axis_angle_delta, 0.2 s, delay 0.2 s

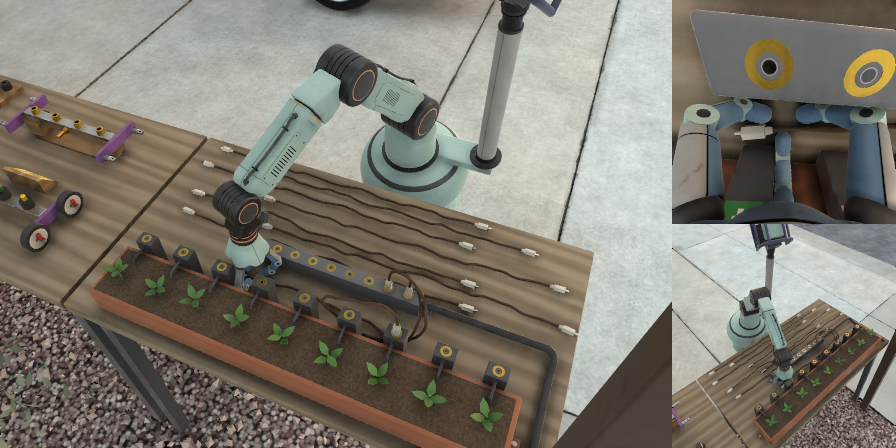R 532 -170 849, 2 -1 -100, 42 91 0, 29, tips 0 -23 132, 20 11 132, -20 10 132. Base. Camera 1095 350 1908, -57 -30 -77, -43 90 -3

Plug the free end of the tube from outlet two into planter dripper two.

position: 0.0 0.0 -0.1; gripper: 2.0; thumb: 0.0 0.5 0.0; index: -0.4 -0.2 0.0; middle: 0.5 -0.1 0.0
base: 0.0 0.0 0.0
